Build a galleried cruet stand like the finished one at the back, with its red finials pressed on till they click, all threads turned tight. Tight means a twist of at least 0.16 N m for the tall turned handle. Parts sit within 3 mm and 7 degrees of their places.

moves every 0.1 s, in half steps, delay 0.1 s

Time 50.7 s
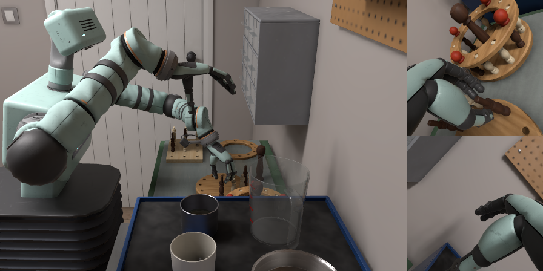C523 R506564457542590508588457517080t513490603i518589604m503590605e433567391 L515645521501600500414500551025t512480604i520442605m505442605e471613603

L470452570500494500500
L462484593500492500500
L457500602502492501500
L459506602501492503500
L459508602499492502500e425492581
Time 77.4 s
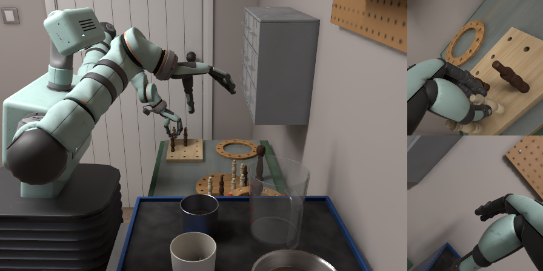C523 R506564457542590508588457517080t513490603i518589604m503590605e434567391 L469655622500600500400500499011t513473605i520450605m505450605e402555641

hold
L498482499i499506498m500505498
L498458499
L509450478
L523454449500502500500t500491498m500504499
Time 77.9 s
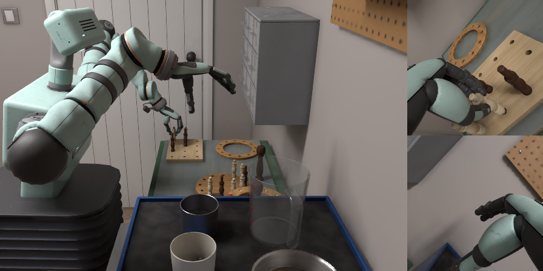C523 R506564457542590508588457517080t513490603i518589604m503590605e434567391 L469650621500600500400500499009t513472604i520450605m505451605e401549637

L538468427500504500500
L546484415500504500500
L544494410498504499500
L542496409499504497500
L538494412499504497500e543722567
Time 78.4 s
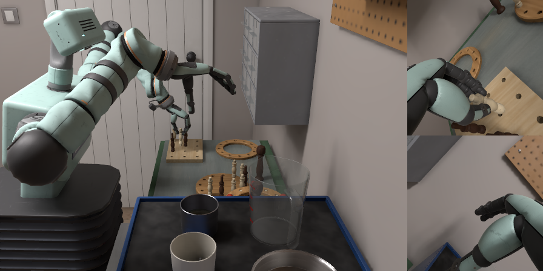C523 R506564457542590508589457517080t513490603i518589604m503590605e434567391 L480645599500600501400500503009t513472604i520450605m506450605e412568646

L536494413498504499500e574708522
L536496402500506500500
L536496399501506498500
L533494400501506498500
L528494400501506498500
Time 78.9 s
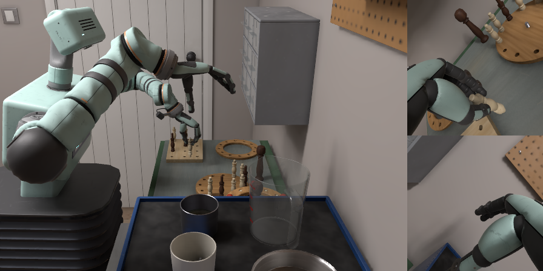C523 R506564457542590508589457517080t513490603i518589604m503590605e434567391 L490644574500600500400500507009t513472604i520450605m506450605e437607641

L525494403
L522496404500504500500
L522496404498506499500
L520496403498504499500
L517502406498504499500
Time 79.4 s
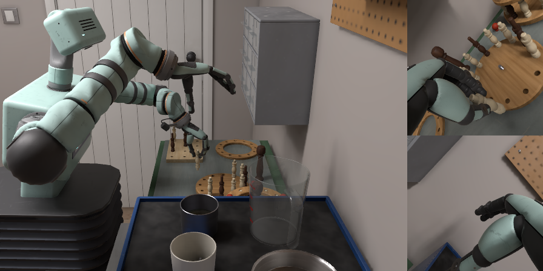C523 R506564457542590508589457517080t513490603i518589604m503590605e433567391 L497644546500600500401500512009t513472604i520450605m506450605e461615618

L513510413498504499500
L508520442
L502530477498502499500
L498524499
hold
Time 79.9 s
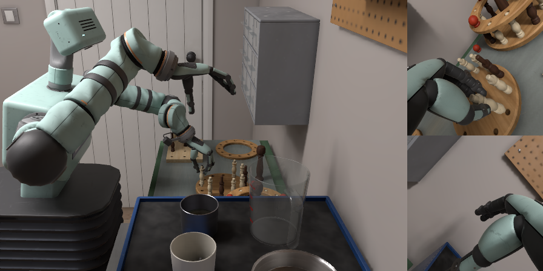C523 R506564457542590508589457517080t513490603i518589604m503590605e433567391 L500649530500600500401500514009t513472604i520450605m506450605e466620606

hold
hold
L498498499
L499500502
L500504504t502491497i499504499m499505498
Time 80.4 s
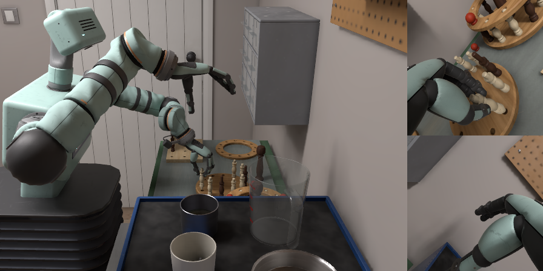C523 R506564457542590508588457517080t513490603i518589604m503590605e433567391 L500650530500600500401500514009t513472604i520450605m506450605e466621607

L500506504
L499508502
L497508501
L497508501t500492497m500503498
L499506502t500497499i500502499m500501499
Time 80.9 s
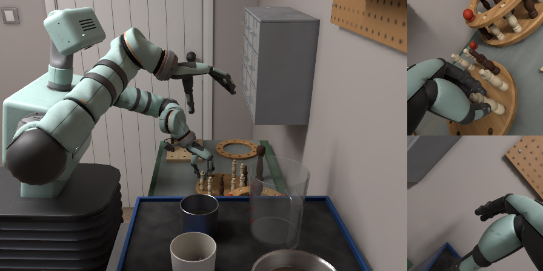C523 R506564457542590508588457517080t513490603i518589604m503590605e433567391 L500653530500600500401500514009t514471604i520449605m505451605e465622607

L499504502t500501500i500499500m500499500
L497500501t500501500m500499500
Lt500502500i500498500m500498500
Lt500502500i500498500m500498500
Lt500504500i500496500m500496500
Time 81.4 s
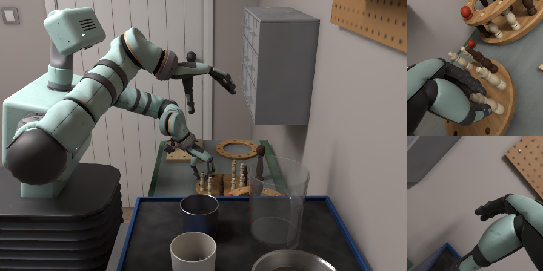C523 R506564457542590508588457517080t513490603i518589604m503590605e433567391 L500654530500600500401500514013t514474604i520448605m505449605e465623607

Lt500505500i500495500m500493500
Lt499504500
hold
L498480504m501498501
L497458507t500501501
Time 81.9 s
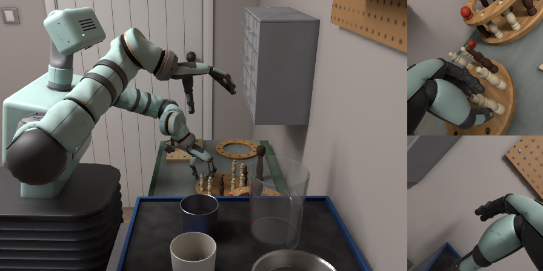C523 R506564457542590508588457517080t513490603i518589604m503590605e433567391 L500654530500600500401500514024t513478604i520442605m505442605e465622607

L490456535500502500500m501500500e495480529
L483468572t500501500e469484565
L476478595500504500500
L473484602500506500500
L468490602502506501500
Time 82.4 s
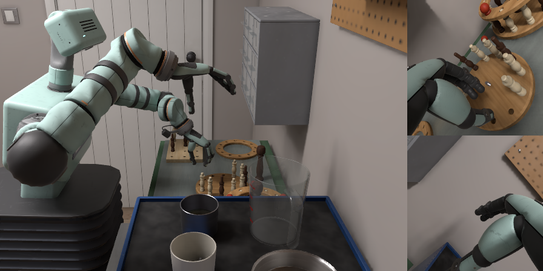C523 R506564457542590509588457517080t513490603i518589604m503590605e434567391 L497645547500600499401500517025t513479604i520442605m506442605e455616625

L466492601502506501500
L464492601
L461492599500504500500
L457492597500506500500
L455492596e380384542
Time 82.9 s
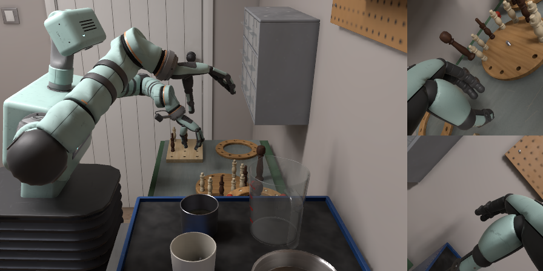C523 R506564457542590509588457517080t513490603i518589604m503590605e434567391 L488643575500600499402501522025t513480604i520442605m506442605e425598647

L459492585502502501500e403350513
L464494565502504501500e447302468
L468496553500504500500
L461496557499504502500
L451496574499504502500
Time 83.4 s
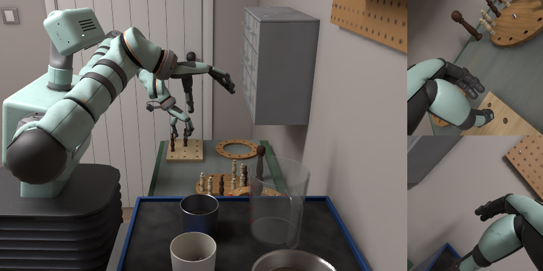C523 R506564457542590508588457517080t513490603i518589604m503590605e434567391 L478643595501600501403501526025t513480604i520442605m506442605e409552638

L449512578500504500500
L459540558
L475558532
L490552511
L498534499
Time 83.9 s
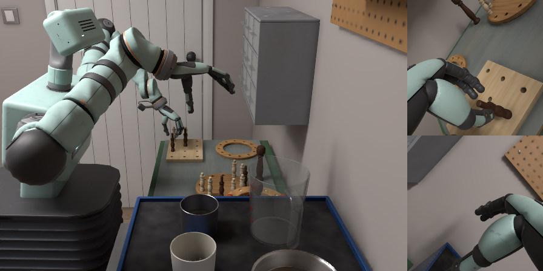C523 R505564457543590508588457517080t513490603i518589604m503590605e434567391 L469652610501600500404501528025t513480604i520442605m506442605e403555641

L499514497
L496500498
hold
hold
Lt500496500i500505500m500505500
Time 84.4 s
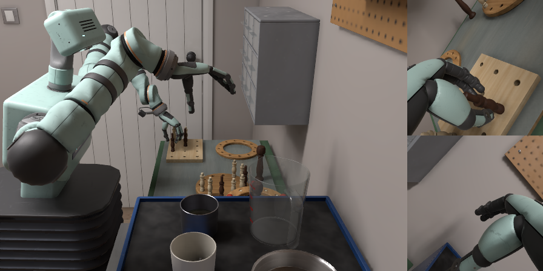C523 R505564457543590508588457517080t513490603i518589604m503590605e434567391 L469655609500600500404500528025t513480604i520442605m506442605e403557642

Lt500490500
Li500506500
Lt500496500i500506500m500505500
Lt500497500m500505500
Lt500499499i499501499m500501499
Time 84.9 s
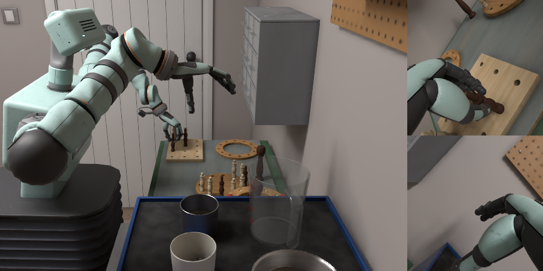C523 R506564457542590508588457517080t513490603i518589604m503590605e434567391 L469655609500600500404500528012t513472604i521449606m506448605e403557642

Lt501493498i499501499m499501499
Lt501489496i499503498m499502498
L498488499
L498468499i499505498m500504498
L508452488500498500500m500504499
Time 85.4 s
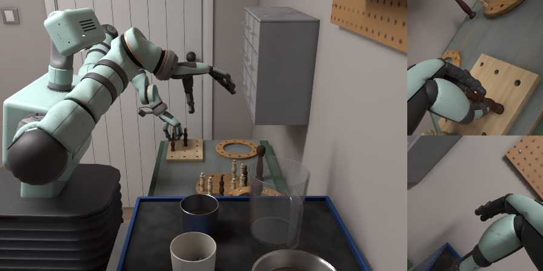C523 R506564457542590508589457517080t513490603i518589604m503590605e434567391 L469653610500600501404500528009t513470603i520448605m505448605e403554641

L529452467500490500500i499506499
L548464448500482500500t500492498
L560482436498476499500
L568492433498474499500
L567494435498474499500
